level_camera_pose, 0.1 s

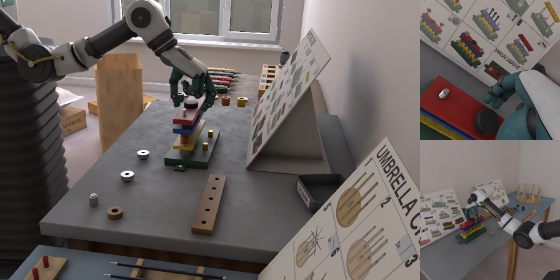R -36 311 937, -1 100 1, 99 1 -16, 52, tips 15 13 124, 24 80 125, 7 81 126, -10 40 66, -21 39 59. Base. Camera 1232, 1 40 92, 100 -3 0
R491578484499600501599501484052t500500500i500500500m500500500r500500500l500500500 B500500500

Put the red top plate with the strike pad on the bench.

R491579484499600500599501484052l501500500
